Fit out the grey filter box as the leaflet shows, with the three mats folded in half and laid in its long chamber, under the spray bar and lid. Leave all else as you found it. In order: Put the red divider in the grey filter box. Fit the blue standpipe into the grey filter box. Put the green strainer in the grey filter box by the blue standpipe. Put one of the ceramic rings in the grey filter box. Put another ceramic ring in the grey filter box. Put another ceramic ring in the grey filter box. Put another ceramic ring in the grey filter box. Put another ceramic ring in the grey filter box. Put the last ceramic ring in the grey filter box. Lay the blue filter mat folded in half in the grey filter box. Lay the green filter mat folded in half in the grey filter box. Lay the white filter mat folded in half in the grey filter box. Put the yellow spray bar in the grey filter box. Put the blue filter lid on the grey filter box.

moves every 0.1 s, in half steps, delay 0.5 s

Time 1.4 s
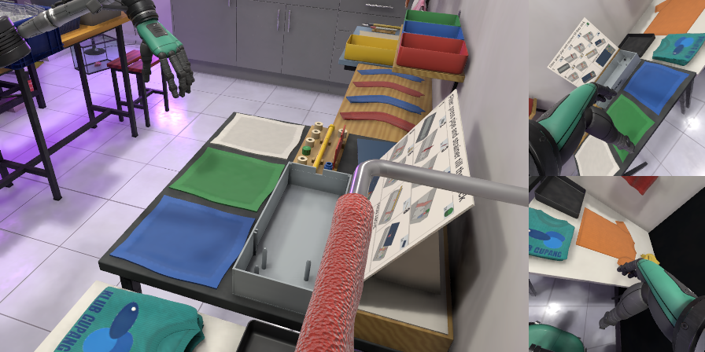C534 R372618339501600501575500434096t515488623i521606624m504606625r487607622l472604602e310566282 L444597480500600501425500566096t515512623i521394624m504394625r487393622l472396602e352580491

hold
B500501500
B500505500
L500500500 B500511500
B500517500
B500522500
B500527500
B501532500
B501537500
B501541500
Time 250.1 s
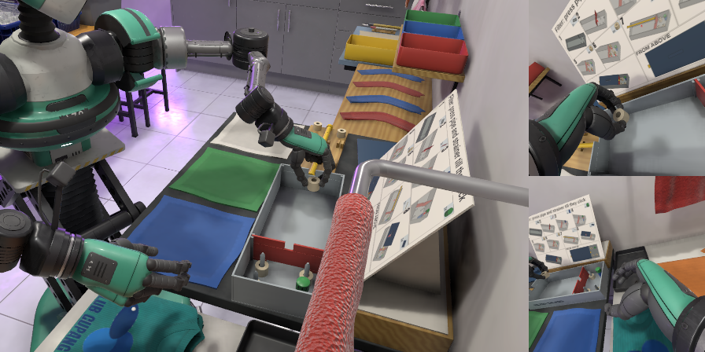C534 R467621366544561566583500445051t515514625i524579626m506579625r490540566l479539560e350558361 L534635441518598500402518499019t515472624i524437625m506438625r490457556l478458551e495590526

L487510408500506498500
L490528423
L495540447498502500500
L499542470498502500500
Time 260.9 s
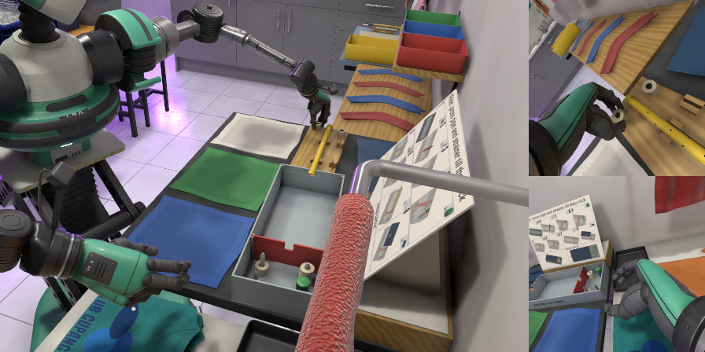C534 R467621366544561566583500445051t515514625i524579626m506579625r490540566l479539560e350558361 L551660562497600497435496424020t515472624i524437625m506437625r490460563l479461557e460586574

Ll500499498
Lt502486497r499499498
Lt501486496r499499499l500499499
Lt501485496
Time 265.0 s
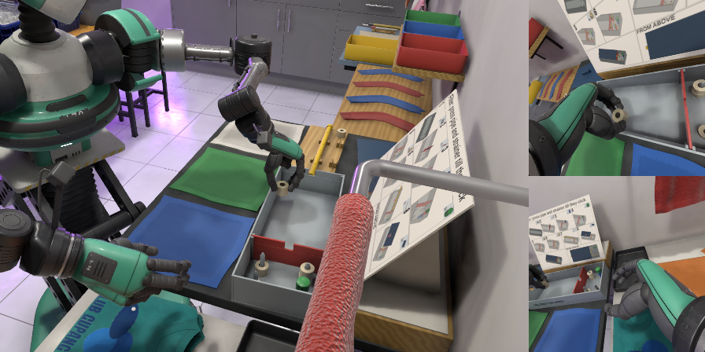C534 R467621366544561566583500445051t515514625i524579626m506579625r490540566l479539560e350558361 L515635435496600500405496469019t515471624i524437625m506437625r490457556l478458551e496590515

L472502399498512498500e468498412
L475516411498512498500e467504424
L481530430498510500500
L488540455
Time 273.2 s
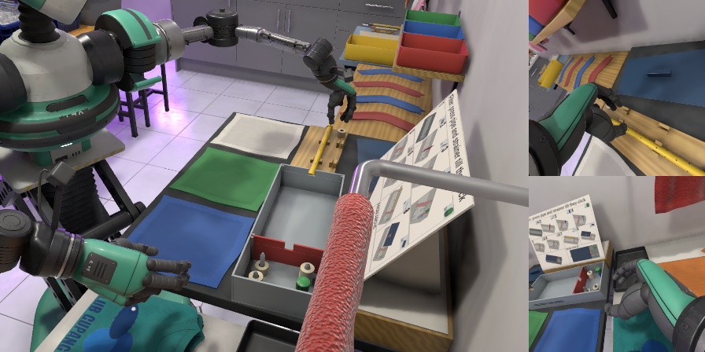C534 R467621366544561566583500445051t515514625i524579626m506579625r490540566l479539560e350558361 L562636529497600497417496444034t515478624i524429626m507429626r490460566l479461559e472586565

L504562522
L501542506
L500520500
hold
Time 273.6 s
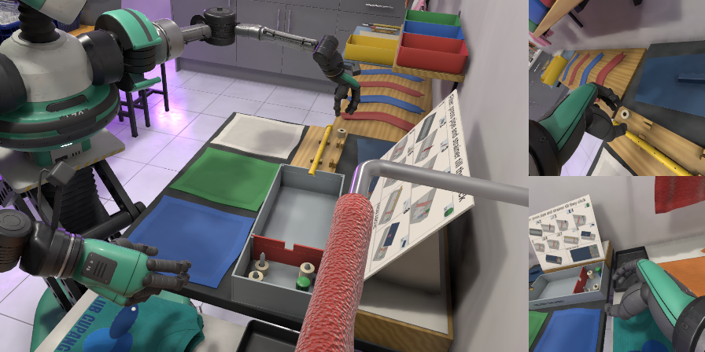C534 R467621366544561566583500445051t515514625i524579626m506579625r490540566l479539560e350558361 L568640545497600498420496440034t515478624i524429626m507429626r490460566l479461559e471586566

hold
hold
L500500500
L502506498
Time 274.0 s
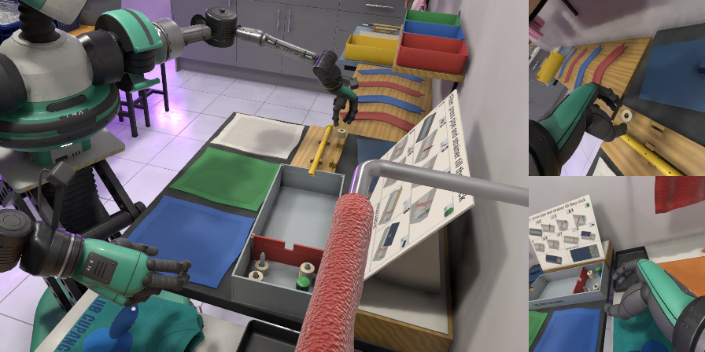C534 R467621366544561566583500445051t515514625i524579626m506579625r490540566l479539560e350558361 L569652552497600498420496440034t515478624i524429626m507429626r490460566l479461559e471587566

L502510498
L502512498
L502510498
L502510496
L502512498
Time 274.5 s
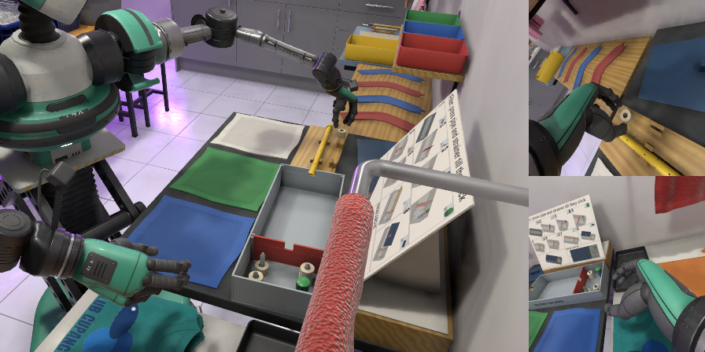C534 R467621366544561566583500445051t515514625i524579626m506579625r490540566l479539560e350558361 L569653552497600498420496440034t515478624i524429626m507429626r490460566l479461559e471587566

L500512500
L500512500
L500512500
L500512500
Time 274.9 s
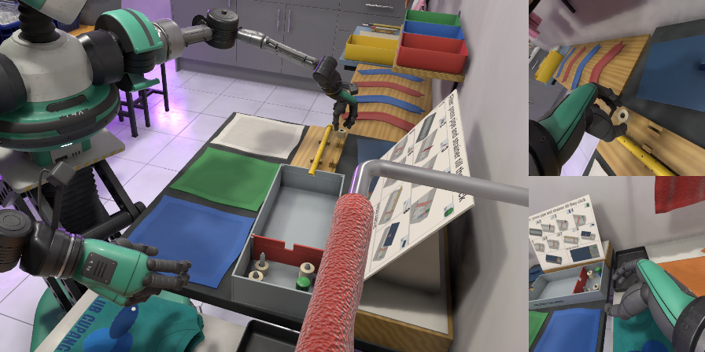C534 R467621366544561566583500445051t515514625i524579626m506579625r490540566l479539560e350558361 L570655551497600498420496440034t515478624i524429626m507429626r490460566l479461559e472587565

L498510500
L498506500
L500502500
hold
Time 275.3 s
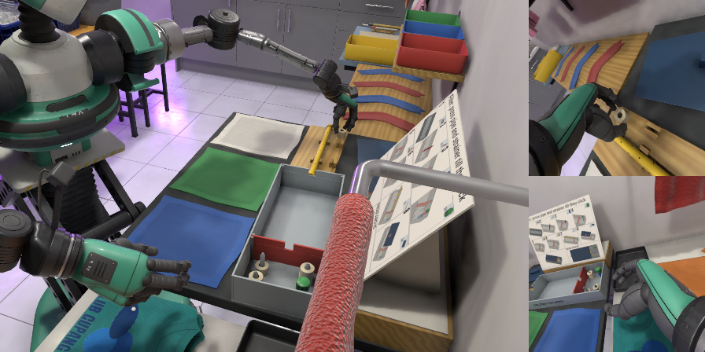C534 R467621366544561566583500445051t515514625i524579626m506579625r490540566l479539560e350558361 L570658551497600498420496440034t515478624i524429626m507429626r490460566l479461559e473587565

L500500500
hold
hold
Lt500495500i500506499m500505499
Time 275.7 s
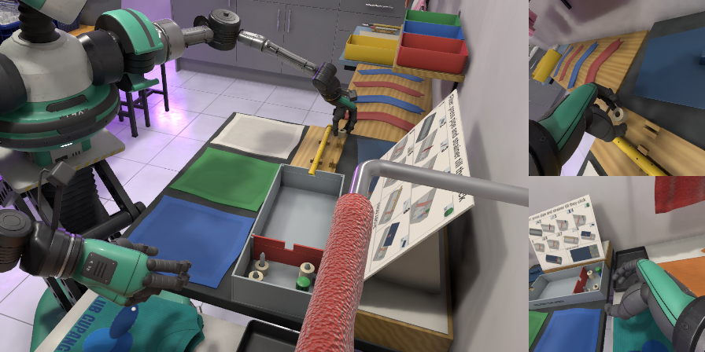C534 R467621366544561566583500445051t515514625i524579626m506579625r490540566l479539560e350558361 L570660551497600498420496440034t515478624i524429626m507429626r490460566l479461559e473588564

Li500507499
Lt500495500i500506500m500505500
Lt500496500i500504500m500504500
Lt500496500i500505500m500504500
Lt500501500i500503500m499500500
Lt501494498i499502499m500502499
Lt501487496i499504498m500505498r500500497l500500498
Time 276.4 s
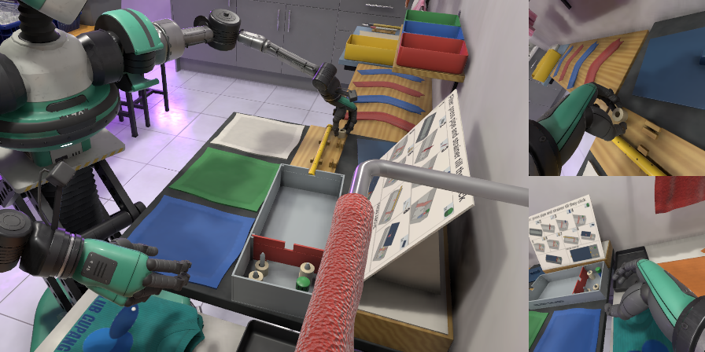C534 R467621366544561566583500445051t515514625i524579626m506579625r490540566l479539560e350558361 L570660551497600498420496440026t515474624i524434625m507432625r490460566l479461559e473588564

Lt502484496i499506498m500507498
Lt501486496i499507498r500500497l501500497
Lm499507497r500500497
Lm499508497r500500497l501500498
